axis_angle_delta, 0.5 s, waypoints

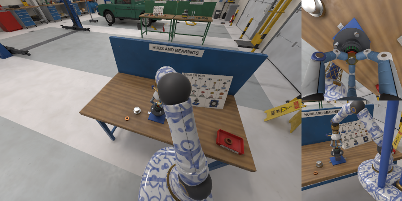R 522 125 153, 0 0 -100, 10 -100 0, 21, tips 0 -18 132, 16 10 132, -16 10 132. Base. Camera 19 156 760, 67 4 -75, 6 -100 0

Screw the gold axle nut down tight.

position: 0.0 0.0 0.0; rotation: -0.02 -0.04 1.00 1.1; gripper: 2.6; thumb: 0.0 -0.2 0.0; index: 0.3 0.1 0.0; middle: -0.2 0.1 0.0
base: 0.0 0.0 0.0
